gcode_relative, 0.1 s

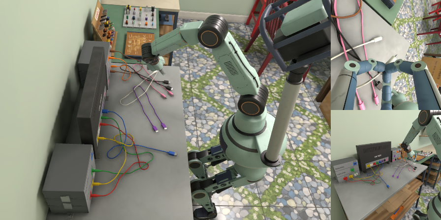R 371 -348 84, -26 -53 -81, -96 3 29, 1, tips 0 -9 133, 5 3 131, -8 6 134. Base. Camera 481 931 1123, -9 -68 -73, -100 4 9

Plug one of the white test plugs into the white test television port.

G91 G1 X5.9 Y12.5 Z2.3 A-0.8 B-0.1 C3.7 S0.0
